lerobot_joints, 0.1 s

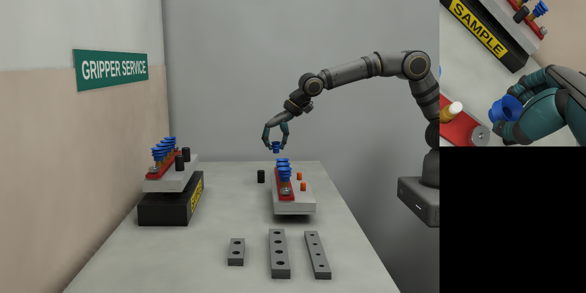R joints -12 24 -4 82 -9 39 18, 605 76 149, 0 0 -100, 100 -6 0, 21, tips 13 22 104, 20 56 105, 5 55 105. Torso joints 488. Base. Camera 657 1385 413, 9 -98 -20, -100 -9 -3
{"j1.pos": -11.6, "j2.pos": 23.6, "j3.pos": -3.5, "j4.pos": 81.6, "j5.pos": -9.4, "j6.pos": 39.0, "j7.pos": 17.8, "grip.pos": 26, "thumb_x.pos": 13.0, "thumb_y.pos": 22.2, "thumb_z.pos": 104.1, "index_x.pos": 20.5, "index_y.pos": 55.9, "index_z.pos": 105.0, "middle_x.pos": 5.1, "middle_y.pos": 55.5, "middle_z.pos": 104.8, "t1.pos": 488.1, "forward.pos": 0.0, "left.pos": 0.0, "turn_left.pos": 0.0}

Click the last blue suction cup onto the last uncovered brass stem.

{"j1.pos": -15.8, "j2.pos": 22.5, "j3.pos": -3.3, "j4.pos": 82.1, "j5.pos": -11.7, "j6.pos": 40.0, "j7.pos": 21.3, "grip.pos": 8, "thumb_x.pos": 13.9, "thumb_y.pos": 39.5, "thumb_z.pos": 98.9, "index_x.pos": 19.4, "index_y.pos": 47.8, "index_z.pos": 102.9, "middle_x.pos": 4.7, "middle_y.pos": 45.9, "middle_z.pos": 101.2, "t1.pos": 488.1, "forward.pos": 0.0, "left.pos": 0.0, "turn_left.pos": 0.0}
